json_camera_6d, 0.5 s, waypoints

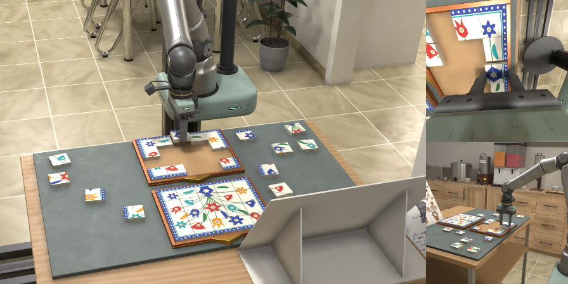R -93 -29 1925, -4 84 54, -30 -52 80, 48. Base. Camera 1069, 5 -84 -54
{"arm": {"position": [-0.093, -0.029, 1.925], "rotation": [-0.954, 0.124, -0.275, -0.298, -0.523, 0.799], "gripper": 0.048}, "base": [0.000, 0.000, 0.000]}

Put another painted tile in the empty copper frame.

{"arm": {"position": [-0.093, -0.020, 1.932], "rotation": [-0.953, 0.124, -0.276, -0.299, -0.522, 0.799], "gripper": 0.038}, "base": [0.000, 0.000, 0.000]}
